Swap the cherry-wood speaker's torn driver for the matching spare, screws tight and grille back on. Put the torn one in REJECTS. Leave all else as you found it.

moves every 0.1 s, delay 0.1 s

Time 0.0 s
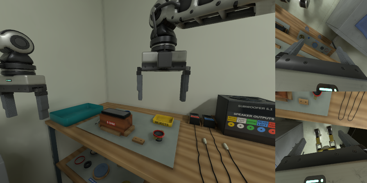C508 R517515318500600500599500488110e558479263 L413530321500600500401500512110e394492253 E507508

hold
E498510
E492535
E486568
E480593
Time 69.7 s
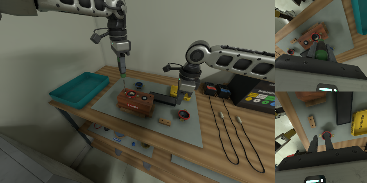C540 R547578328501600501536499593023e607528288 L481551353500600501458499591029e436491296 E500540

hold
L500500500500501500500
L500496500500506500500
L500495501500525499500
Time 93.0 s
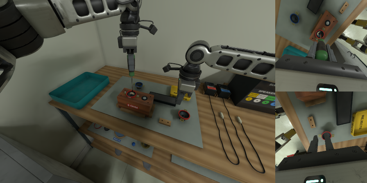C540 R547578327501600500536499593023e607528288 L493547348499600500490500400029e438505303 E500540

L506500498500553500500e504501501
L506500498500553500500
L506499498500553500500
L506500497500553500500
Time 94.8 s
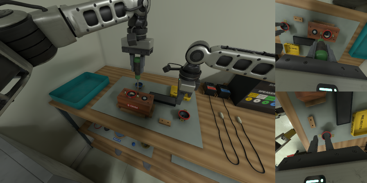C540 R547578327501600500536499593023e607528288 L499549346500600501408500540029e441510305 E500540

L500505499
L500507500
L500508500500496500500
L500507500500475500500
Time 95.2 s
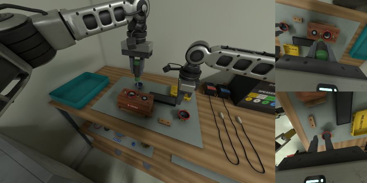C540 R547578328501600500536499593023e607528288 L499552345500600501408500540029e440511305 E500540

L501507500499453500500
L501506500499443500500e501495498
L501507500499441500500
L501506500499440500500
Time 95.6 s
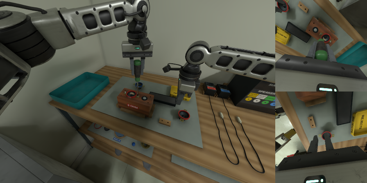C540 R547578328501600501536499593023e607528288 L499552345500600501400500494029e440510305 E500540

L501506501499440501500
L501506501498440501500
L500507501499440500500
L500506500499440500500
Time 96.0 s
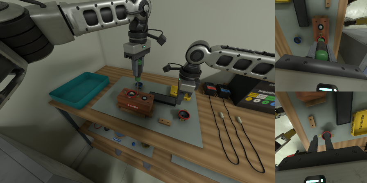C540 R547578328501600501536499593023e607528288 L500552345500600501451500413029e441508304 E500540

L500506501498440500500e502495498
L500506501498440500500e503494498
L500506500498440501500
L500506500498440500500
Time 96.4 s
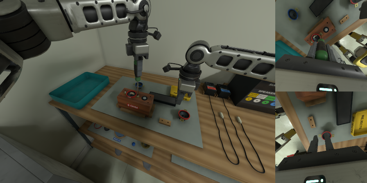C540 R547578328501600501536499593023e607528288 L500552346500600500526500404029e442505303 E500540

L499506500498440500500
L499506500498440500500
L500506500498440500500
L500506500498440500500
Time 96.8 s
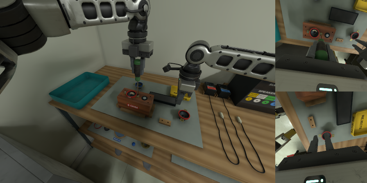C540 R547578328501600501536499593023e607528288 L499552346501600500596499471029e442502302 E500540

L500506500498440500500e502492496
L500506499499440500500
L500506499499440500500
L500506499499440499500
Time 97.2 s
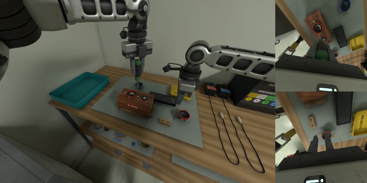C540 R547578328501600501536499593023e607528288 L499552346501600500589499547029e443498301 E500540

L500506499499440499500
L500506499499440499500
L500506500499445499500
L501506500499465500500
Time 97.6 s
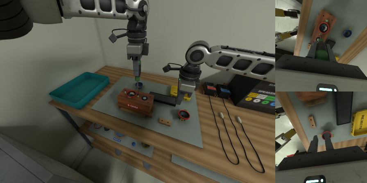C540 R547578328501600501536499593023e607528288 L498552346501600501508499600029e444495299 E500540

hold
hold
hold
L500501500500501499500
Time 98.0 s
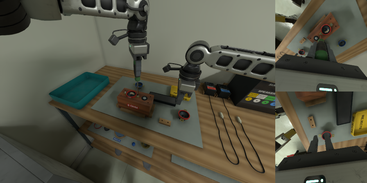C540 R547578328501600501536499593023e607528288 L499552346500600501478499597029e445494298 E500540

L500496500500506499500
L501495501500526500500
L501497501500545500500
L501500501500555500500
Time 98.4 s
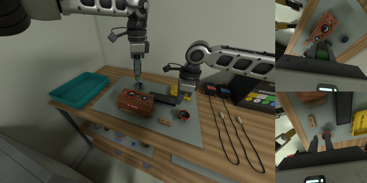C540 R547578327501600500536499593023e607528288 L499551346501600501495499600029e444494298 E500540

L501500501500559500500e499507504
L501500500500560500500
L501500500501559500500
L501500500501559500500
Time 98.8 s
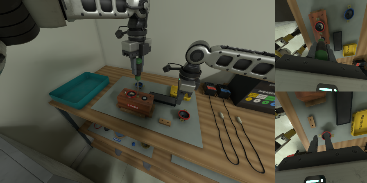C540 R547578328501600500536499593023e607528288 L499551346501600499580500561029e443498300 E500540

L501500500500560500500
L501500499500560500500
L501500499500559500500
L500500499501559500500
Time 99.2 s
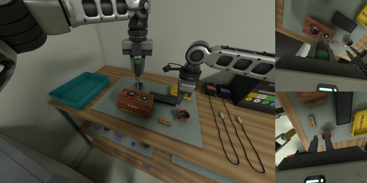C540 R547578327501600500536499593023e607528288 L499551346500600499599500487029e443502302 E500540

L500500499501560500500
L500500499500560500500
L501500499500560500500e501503501
L500500499500560500500
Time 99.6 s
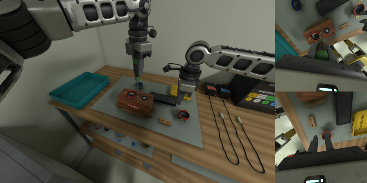C540 R547578327501600500536499593023e607528288 L499551345500600500542500409029e442505303 E500540

L500500498500560500500
L499500499500560500500
L499500500500559500500
L499500500500559500500
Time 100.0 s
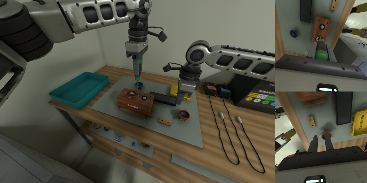C540 R547578327501600500536499593023e607527288 L499551345499600500455500411029e442507304 E500540

L499500500500560500500
L498500500501560500500
L499501500501556500500
L500505500500535500500
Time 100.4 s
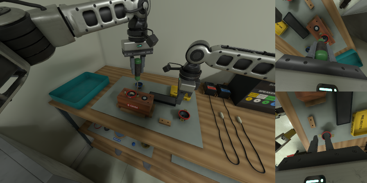C540 R547578328501600500536499593023e607527288 L499551345500600501402500479029e441509305 E500540

L500509500500508500500
L500507500500477500500
L501507500499453501500e501496498
L501507500499442501500
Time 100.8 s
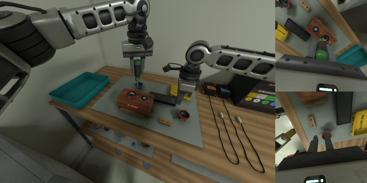C540 R547578328501600501536499593023e607528288 L499552345500600501403501475029e440511306 E500540

L501507500499439501500
L500507501499439500500
L500507501498439500500
L500507501498439500500
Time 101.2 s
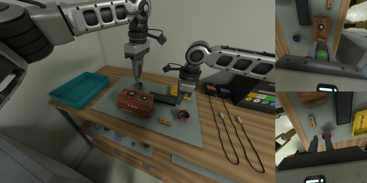C540 R547578328501600501536499593023e607528288 L500552345500600501458501409029e441508305 E500540

L500507500499439501500
L500507500499439501500e503494498
L500507501498439500500e503494498
L499507501498439500500
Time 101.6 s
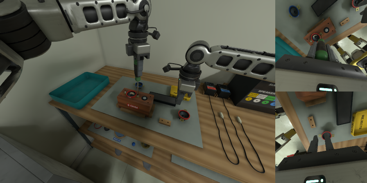C540 R547578328501600501536499593023e607528288 L500552346500600501545501411029e442505304 E500540

L500506500498439500500
L500506500498439500500
L500506500498439500500
L500506500498439500500
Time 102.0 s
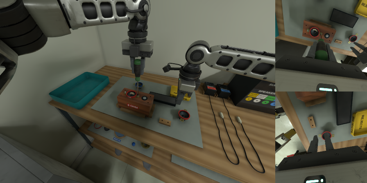C540 R547578328501600501536499593023e607528288 L499552346500600500598500480029e442503303 E500540

L500506500498439500500
L500506499499439500500e501492496
L500506499499439500500e501491495
L500506499499439499500e501492496
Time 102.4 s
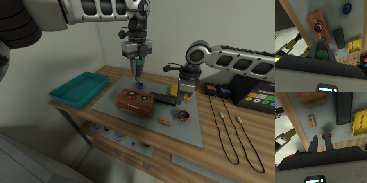C540 R547578328501600501536499593023e607528288 L499552346500600501577499564029e443499301 E500540

L500506499499439499500e502492496
L500506499499439499500e503492496
L500506499499443499500e503493496
L500506500499464500500e502496497
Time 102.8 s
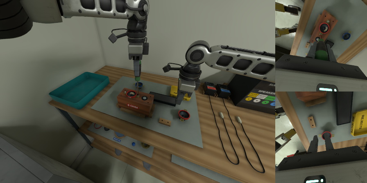C540 R547578328501600501536499593023e607527288 L498552346500600501498499600029e444495299 E500540

L501506500499487500500
hold
hold
L500501500500501500500
L500496500500506500500
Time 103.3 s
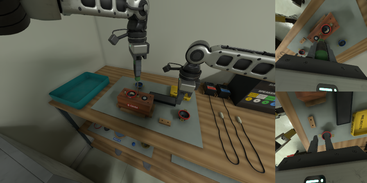C540 R547578328501600501536499593023e607528288 L499552346500600501478499598029e444494298 E500540

L501495501499524500500
L501497501500544500500
L501500501500555500500
L501500500500559500500
